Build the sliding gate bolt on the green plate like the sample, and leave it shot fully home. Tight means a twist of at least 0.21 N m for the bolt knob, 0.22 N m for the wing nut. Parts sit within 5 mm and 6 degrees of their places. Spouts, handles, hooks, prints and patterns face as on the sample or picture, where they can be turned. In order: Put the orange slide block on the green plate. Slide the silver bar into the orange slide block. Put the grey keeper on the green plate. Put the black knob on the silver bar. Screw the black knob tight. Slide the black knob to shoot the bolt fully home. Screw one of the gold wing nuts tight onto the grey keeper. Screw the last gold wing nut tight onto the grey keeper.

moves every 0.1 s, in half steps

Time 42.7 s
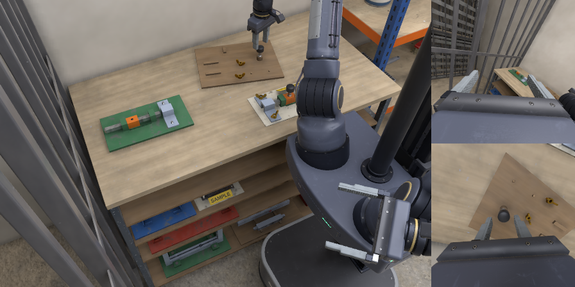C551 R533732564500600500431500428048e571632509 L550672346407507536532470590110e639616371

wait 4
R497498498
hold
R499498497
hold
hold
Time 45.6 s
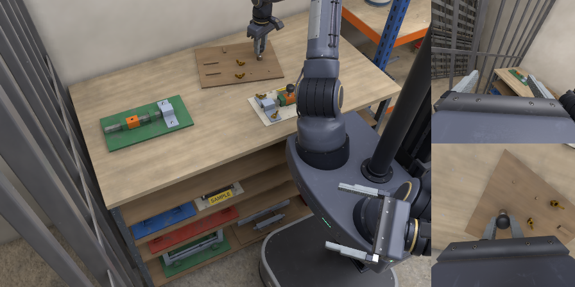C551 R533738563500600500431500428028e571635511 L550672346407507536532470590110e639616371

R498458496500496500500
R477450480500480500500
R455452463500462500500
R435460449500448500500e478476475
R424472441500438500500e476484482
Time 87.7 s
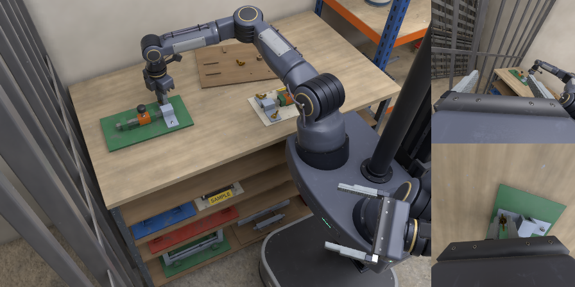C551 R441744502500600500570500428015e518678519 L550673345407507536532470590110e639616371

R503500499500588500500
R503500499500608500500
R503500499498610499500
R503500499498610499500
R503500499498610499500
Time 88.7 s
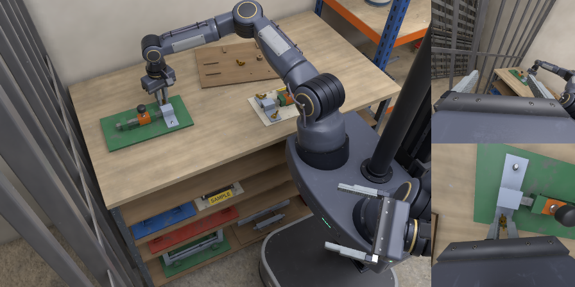C551 R441744502500600500423499436015e517672518 L550673345407507536532470590110e639616371

hold
R503500499500500500525
hold
hold
hold
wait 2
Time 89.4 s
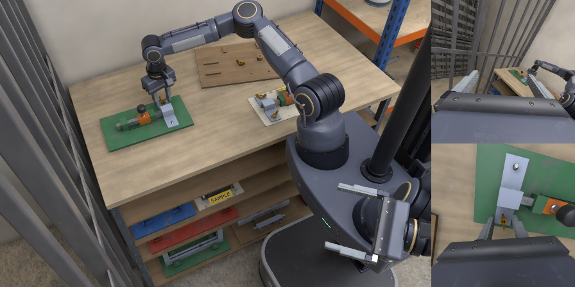C551 R442745502500600500423500436040e517672518 L550673345407507536532470590110e639616371

R498496511500490500500
R491494530500476500500
R494494542500466500500
R505496542500462500500
R518498531502464501500
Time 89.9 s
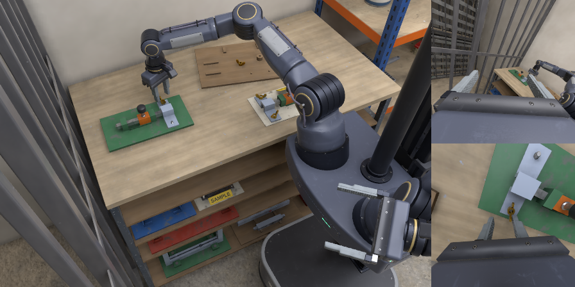C551 R441744510500600499440499420040e518674519 L550673345407507536532470590110e639616371

R530498520502464501500
R534498506500462500500
R538498494500462500500
R530496481501464498500e519498511
R517496468501462498500
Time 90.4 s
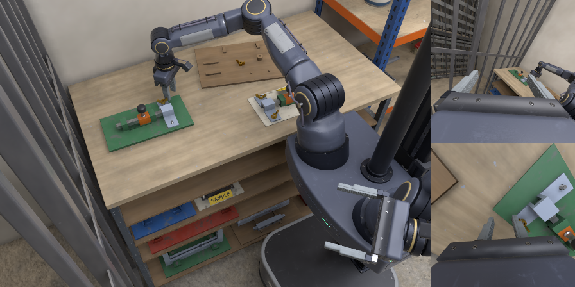C551 R448744511500600500471500404040e525673523 L550672346407507536532470590110e639616371

R497498462500462500500
R481500463499462502500
R467500470500464500500
R455498481500464500500
R450498495500464500500
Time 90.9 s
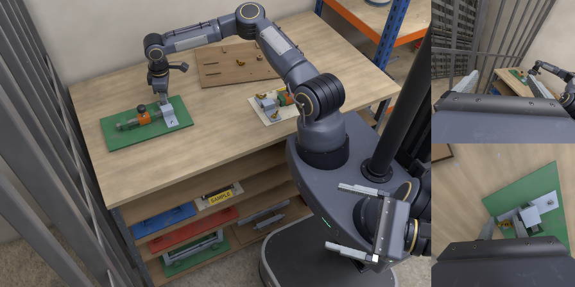C551 R442744503500600500506500400040e518676519 L550673345407507536532470590110e639616371

R451498508499462502500
R465498520499464502500
R479498531502464501500
R498498535502472501500
R520498531
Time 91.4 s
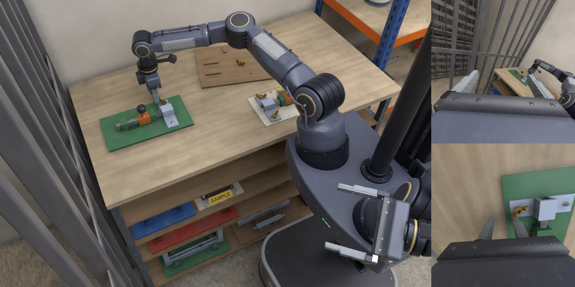C551 R434744509500600499538499408040e512680515 L550673345407507536532470590110e639616371

R535498526
R543498519502500501500
R543498505
R537498484
R527498467
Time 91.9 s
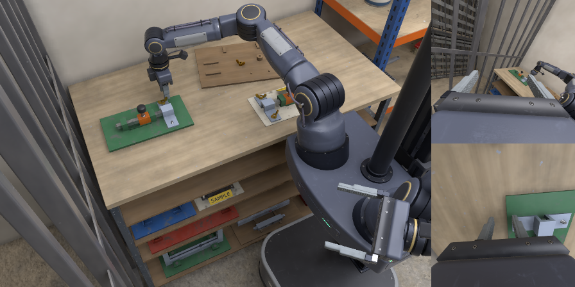C551 R443745511500600500539500408040e521677521 L550673346407507536532470590110e639616371

R514498461
R495498461
R476498467
R465498476
R461498483
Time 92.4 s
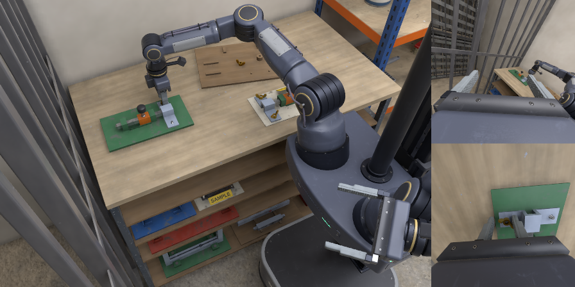C551 R441745503500600500539500408040e517677519 L550673345407507536532470590110e639616371

R463498497
R469498518
R480498533
R496498538
R514498536
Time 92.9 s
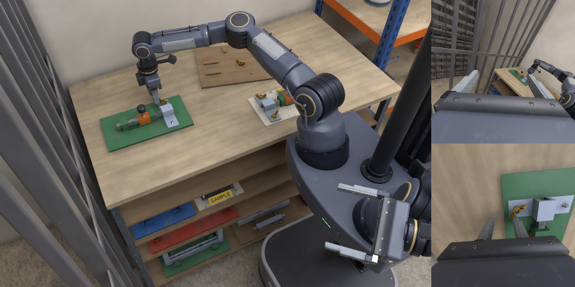C551 R434745508500600500539500408040e512680515 L550673345407507536532470590110e639616371

R529498529
R540498520
R544498510
R539498495
R531498475
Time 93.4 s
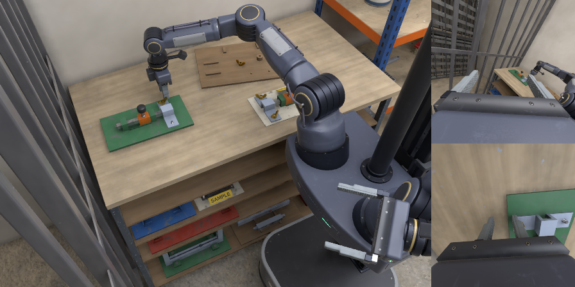C551 R443745512500600500539500408040e520677521 L550673346407507536532470590110e639616371

R519498465
R505498460
R487498462
R471498471
R463498483
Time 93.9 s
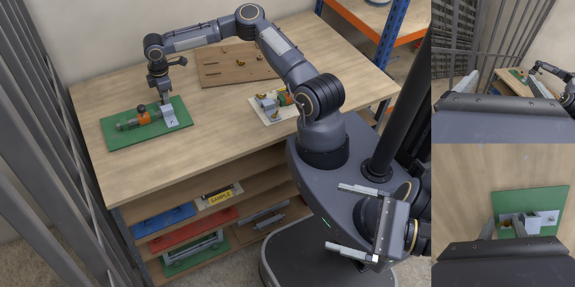C551 R442745504500600500539500408040e518677519 L550673345407507536532470590110e639616371

R458498491
R462498506
R474498524
R490498537
R506498538
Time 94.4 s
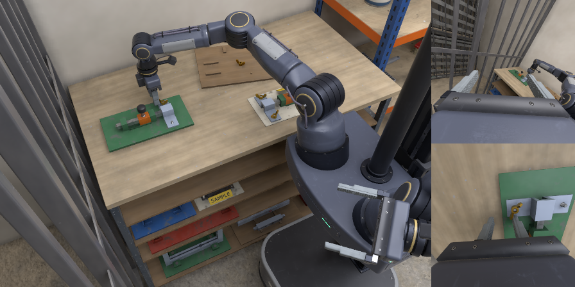C551 R434745507500600500539500408040e511680515 L550673345407507536532470590110e639616371

R523500535
R535498526
R542498514
R544498503
R538498487
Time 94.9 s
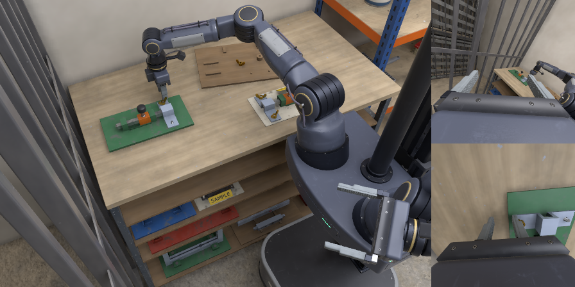C551 R442745512500600500539500408040e519678520 L550673346407507536532470590110e639616371

R527498470
R511498462
R495498461
R487498469
hold
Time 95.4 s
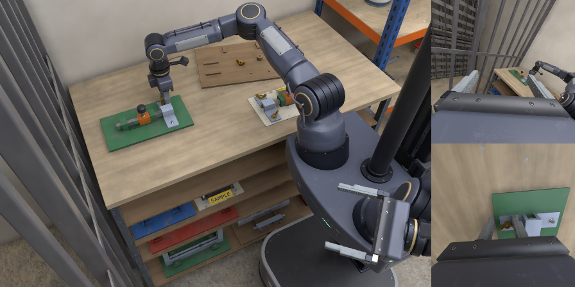C551 R443745505500600500539500408040e520676520 L550673345407507536532470590110e639616371

hold
R499498497
hold
R496498492500492500500
R491498484500476500500
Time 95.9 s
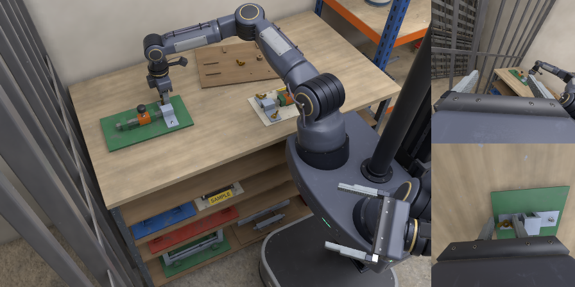C551 R443745504500600500541500409040e519677520 L550673346407507536532470590110e639616371

R491500482499450502500
R495498489499420502500
R499498497500402500500e501518503
R503498499502394501500
R503498499502394501500
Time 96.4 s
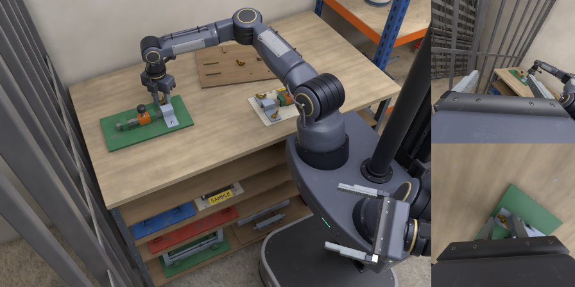C551 R441745502500600500593500462040e517680519 L550673345407507536532470590110e639616371

R503498499500394500500
R501498498500418500500
R501498498500462500500
hold
hold
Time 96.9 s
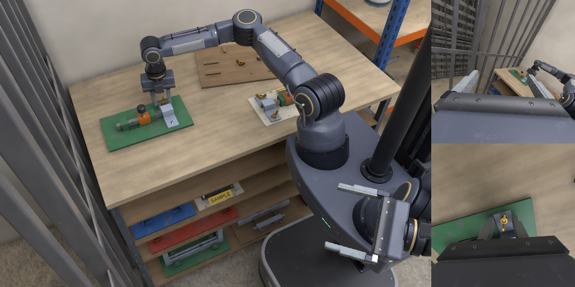C551 R441745501501600500598500519040e517681519 L550673345407507536532470590110e639616371

R503498499500500500460
hold
hold
hold
hold
R499498497501500503500
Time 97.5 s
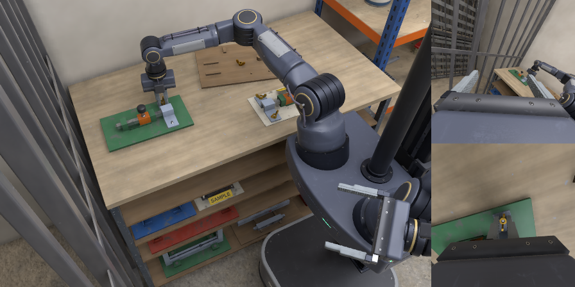C551 R442746502501600500598499519015e517681520 L550673345407507536532470590110e639616371

hold
hold
R499498497500522500500
R499498497500562500500
R499496497500588500500
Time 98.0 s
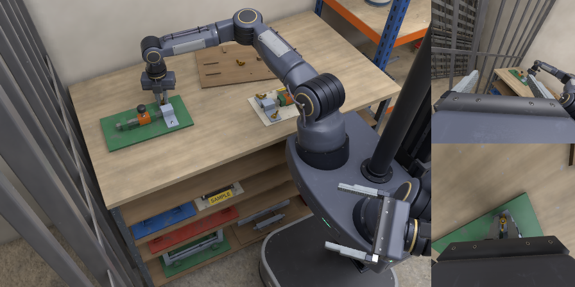C551 R442746502500600500599500489015e517681520 L550673346407507536532470590110e639616371

R499496497500596500500
R499496497500596500500
R501496498500596500500
R501496498500598500500e500498500
R501496498500600500500
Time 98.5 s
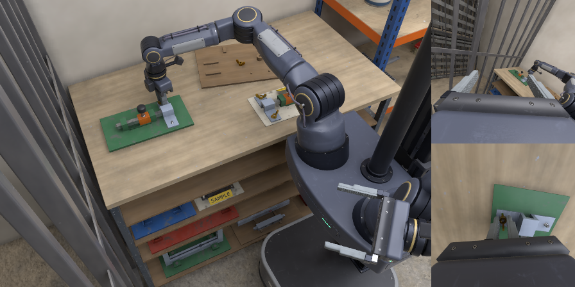C551 R441746502500600500552500415015e517678519 L550672345407507536532470590110e639616371

R501496498500598500500
R502496497500598500500
R502498497498574499500
R504498498498538499500
hold
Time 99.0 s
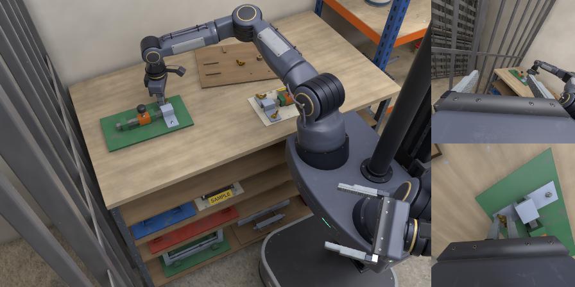C551 R441746502500600500495500400014e517676518 L550673345407507536532470590110e639616371

hold
R502498497498504499517
hold
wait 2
R503498499
hold
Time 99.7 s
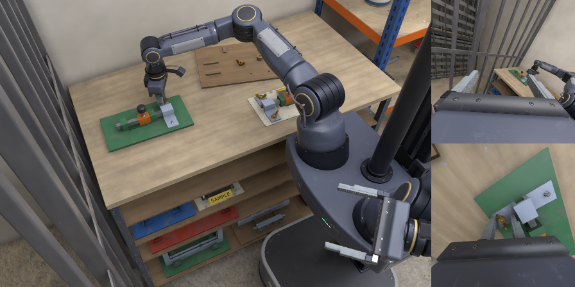C551 R441745501500600500493500400031e517677518 L550673345407507536532470590110e639616371

R504494501
R509478504500502500500
R521460512502504501500
R546456531499508502500
R572460551500514500500
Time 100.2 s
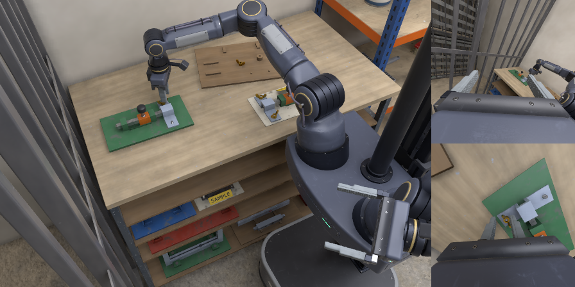C551 R446739505500600500489500401031e522672521 L550673345407507536532470590110e639616371

R586470563500516500500
R587478564500516500500
R589486565500518500500
R589490565500518500500
R589492565500516500500
